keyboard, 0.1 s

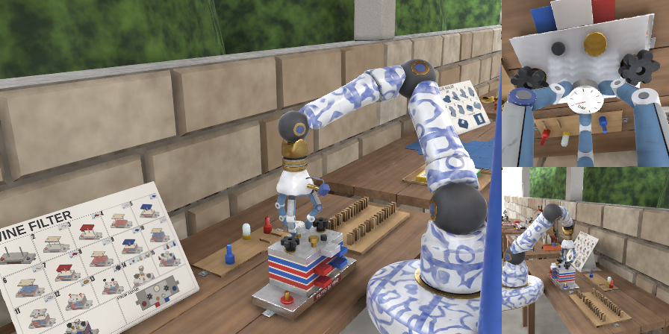R 88 475 1103, 0 100 1, -98 0 -21, 39, tips 0 -28 145, 24 13 145, -24 14 145. Base. Camera 630, -1 28 96, 100 5 0

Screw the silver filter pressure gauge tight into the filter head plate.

> e11 x15
